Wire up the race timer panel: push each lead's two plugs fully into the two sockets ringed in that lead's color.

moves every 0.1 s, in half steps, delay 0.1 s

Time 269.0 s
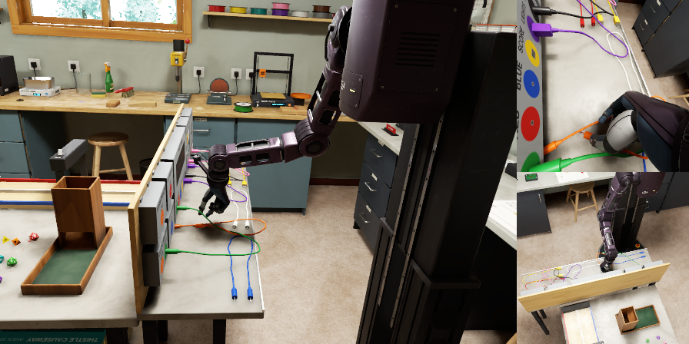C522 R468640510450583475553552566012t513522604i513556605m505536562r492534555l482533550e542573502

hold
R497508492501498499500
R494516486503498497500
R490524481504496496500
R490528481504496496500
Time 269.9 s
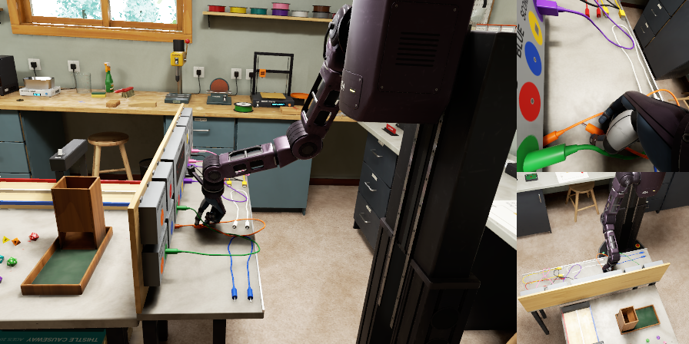C522 R465647505453585476553549569012t513522604i513556605m505536562r492534555l482533550e537573498

hold
Rt499501501
hold
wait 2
R498502493498510496500t500505499
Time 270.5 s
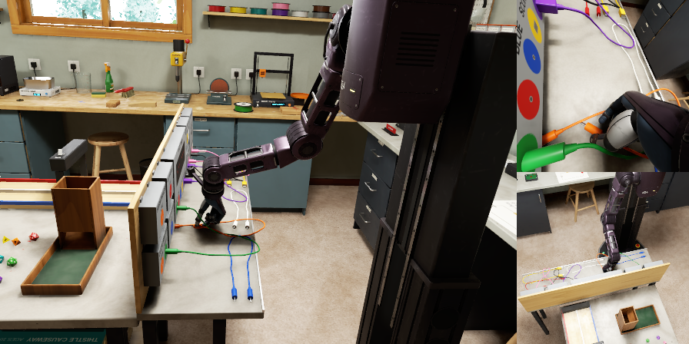C522 R466647505453585476553549569011t512523605i513556605m505536562r492534555l482533550e537573497

R495504490497520492500t501509498i500495499m500500499r500500499l500500499
R494502489497516492500t501504499i500499500m500500501r500499500l500501500
Rt501507498i501495499m500500499r500500499l500500499
R500500497t500495501i500500501m500500501r500500501l500500501
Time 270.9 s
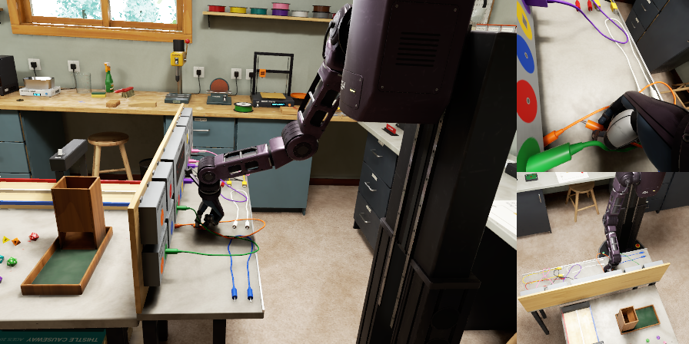C522 R465647504455586478561548563003t513529604i513554605m505536562r492533555l482533550e533573495

Rt499494501i499500501
Rt499492501
hold
hold
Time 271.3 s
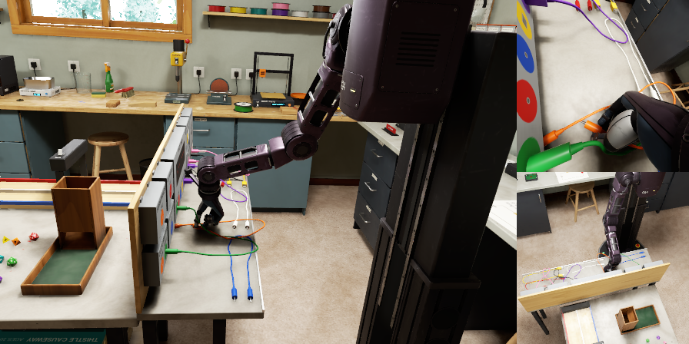C522 R465648504455586478561548563008t512524605i513552605m505536563r492534556l482533550e533573495

Ri499502500
Rt501499500
R500500497503500500500t501500500
R499500499508500499500i499503501
R497500497514500499500t501501500
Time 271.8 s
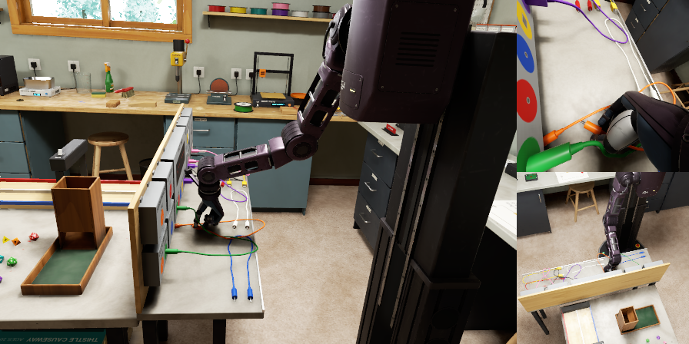C522 R465648504455587479561548563010t512523605i513553605m505536563r492534556l482533550e533573495

R497502495524498497500
R497502495528496498500t500501500
R497502495525496498500t500501500
R498502496517498499500i499503500
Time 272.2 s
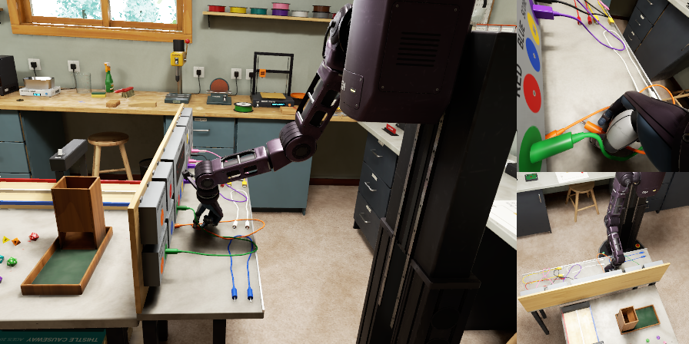C522 R465648504456589490561538570008t513524605i513553605m505536563r492534556l482533550e531573492

Rt499501500i499503500
Ri499503500
hold
hold
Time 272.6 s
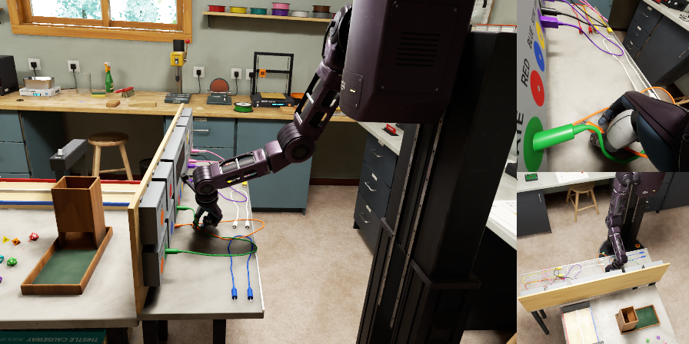C522 R464648504456590497560532573007t513525605i513553605m505536563r492534556l482533550e530574490

Ri499504501
R499502499504500501500
R500502497509502502500t499500500
R498504496514504502500
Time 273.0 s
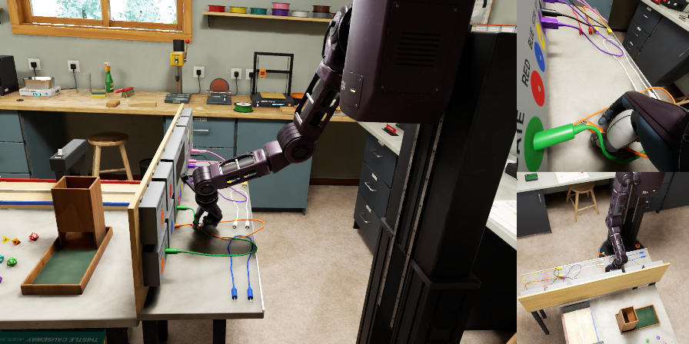C522 R464648504456590498560531573007t513525605i513553605m505536563r492534556l482533550e530574490

R498506493523504501500e485500465
R497506492527504503500
R497506492524504503500
R497506495516504503500
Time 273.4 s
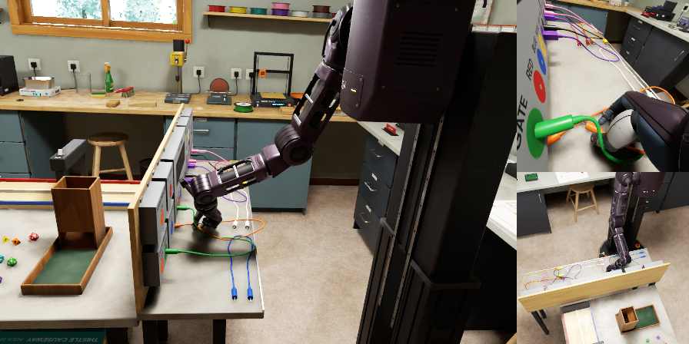C522 R464648503454588513562521576007t512525605i513554605m505536563r492534556l482533550e528574485

R498504496507502501500
R499504499
hold
hold
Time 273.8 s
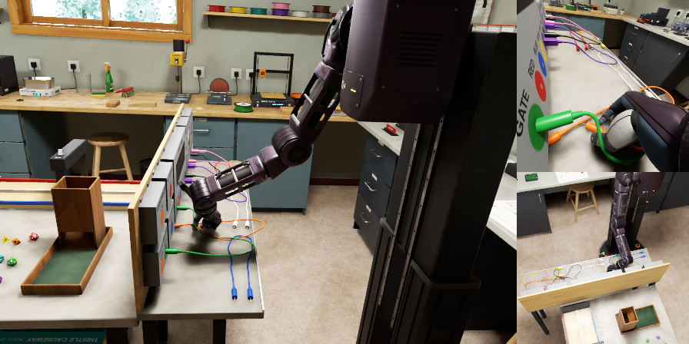C522 R464648503454587518563518576007t512525605i513554605m505536563r492534556l482533550e527573483

R499506499t500502500i500500501
R499508499t500505500i500496500
Rt500505500i501495500
Rt500505500i501494500
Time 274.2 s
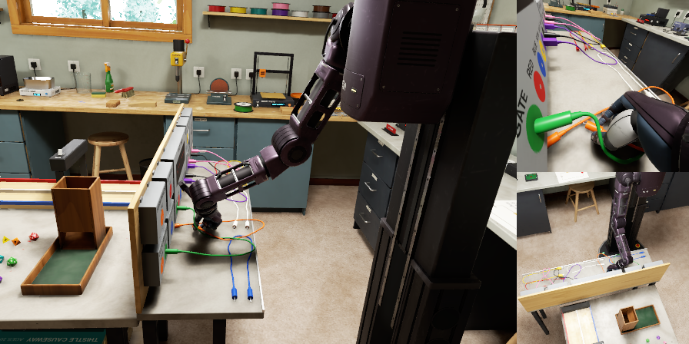C522 R464648503454587518563518576004t513528605i513552605m505536563r492534556l482533550e526573483

Rt500503499i500497499
Rt501510497i501491497m500500498r500500498l500500498
R499504499498498506500t501517494i502485494m500500497l501500498
R504500501495496512500t502518494i503484494r500500497
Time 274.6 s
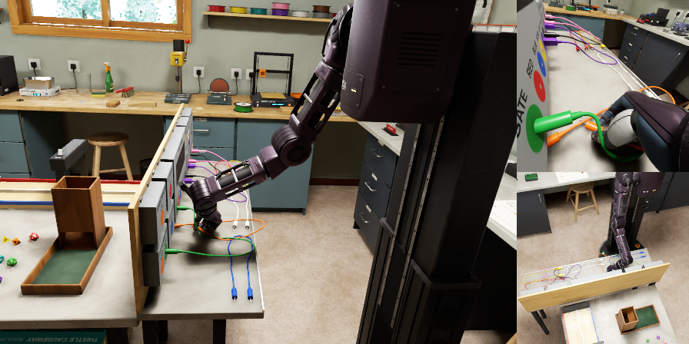C522 R464648503454587518563518576002t513529605i513549605m505537562r492534555l482533550e526573483

R512492508488490519500m500500497l501500498
R516484515484486524500m500500497r500500498
R520476526482480524500t501512496i500489496r500500498l500500498e592514544
R522472533481476521500t501508497i499492497m500500497r500500498l500500498e589508541
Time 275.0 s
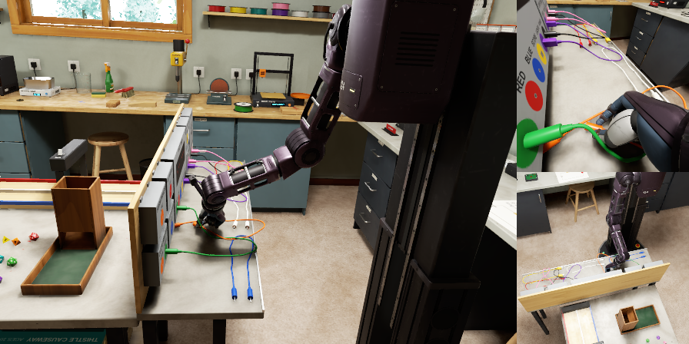C522 R466646505442581507554532578000t512530605i515549605m505537558r492534552l483533547e537576488

R522468536484472515500r500500498e580498542
R519464533487468512500t501509497i501491497r500501498l500501499e568488553
R516456525491466510500t502511497i502490497l500501499e558480562
R514448515495464506500t502512496i502488496m500501499l500501499
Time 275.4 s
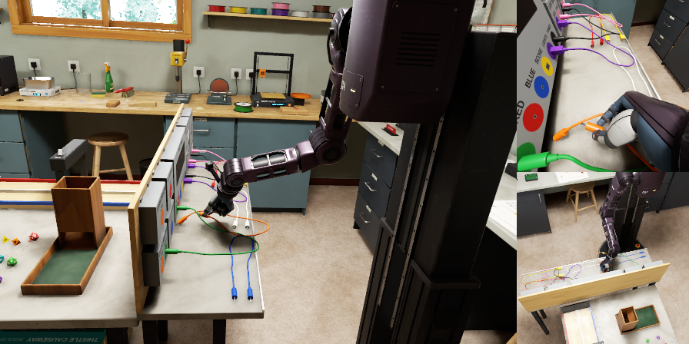C522 R470640511435575486534545583001t512529605i513549605m506537556r492534550l482533545e552576497

R512446505499464501500t501509497i501491497m500501498r500501498l500501499
R510450504500466500500t501508498i501492498
R507462501500474500500
R504474501500482500500
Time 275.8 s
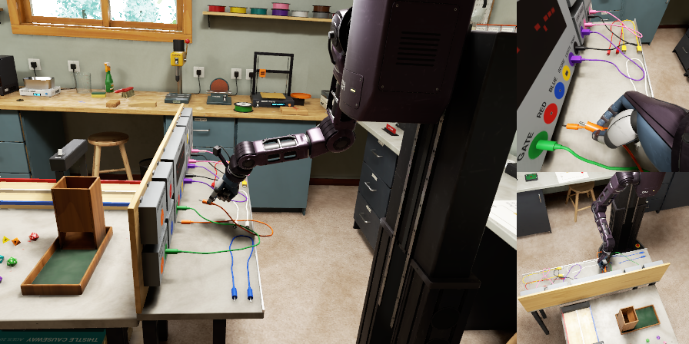C522 R472629513439573470513547587002t512529605i513549606m506538554r492535548l482535544e561571509

R501486499m500500501
Ri501492497r499500500
hold
hold
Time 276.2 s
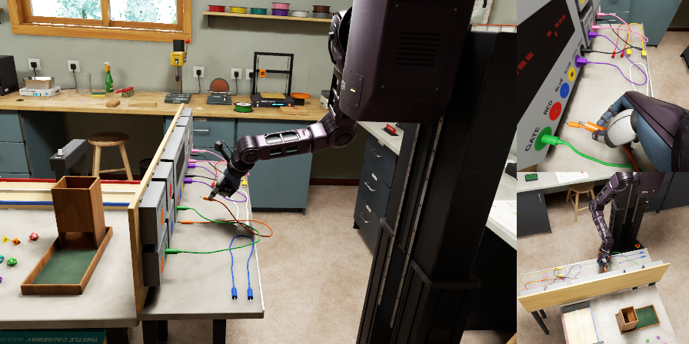C522 R473627512441573467508547588002t512529605i513549606m506538555r492535548l482535544e562568513

hold
R501500493501494501500
R503500484504486501500
R504498474509476502500
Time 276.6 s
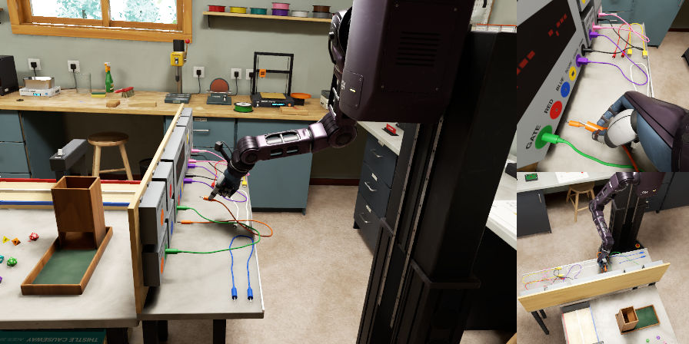C522 R473627512441573465506546588002t512529605i513549606m506538555r491535548l482535544e562568513

R506498466511470502500
R508498461514466502500e505490518
R508498461514464502500
R508498461513462503500
